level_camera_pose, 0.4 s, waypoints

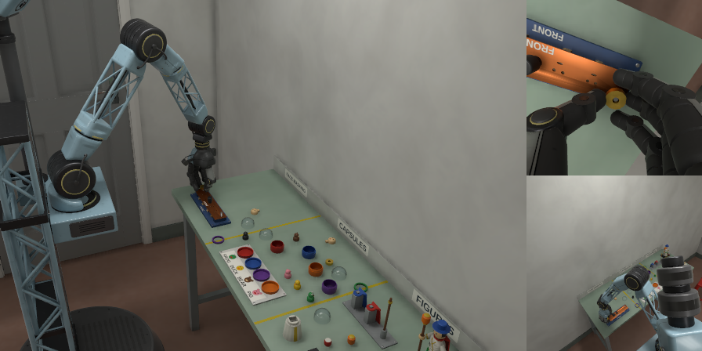R -227 1082 1912, -1 100 0, -67 -1 74, 22, tips 0 -22 175, 30 7 176, 0 23 178, -30 6 176. Base. Camera 1138, 1 47 88, 100 -2 0
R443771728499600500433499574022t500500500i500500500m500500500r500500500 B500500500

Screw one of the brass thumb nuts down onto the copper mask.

R443770728499600501479499598022m500502500
